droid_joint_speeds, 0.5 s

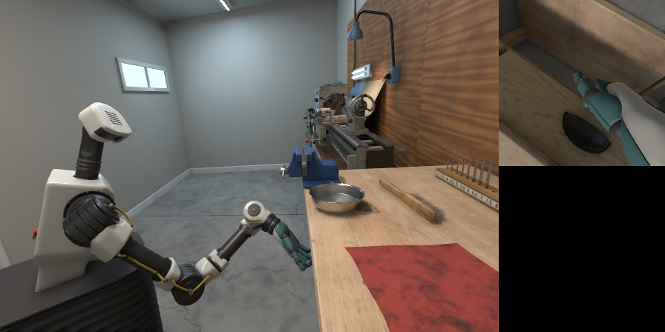R joints 51 8 88 -49 -83 -134, 630 -465 767, 47 -86 20, -2 -24 -97, 0, tips 64 96 80, 23 80 105, 4 84 111, -13 79 106, -31 68 91. Torso joints 81. Camera 136 -892 1203, 53 80 -26, 81 -57 -10

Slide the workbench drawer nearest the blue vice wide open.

[0.05, 0.03, -0.10, 0.02, 0.04, 0.03, 1.00, 0.000, 0.000, 0.000, 0.000, 0.000, 0.000, 0.000, 0.000, 0.000, 0.000, 0.000, 0.000, 0.000, 0.000, 0.000, 0.000]
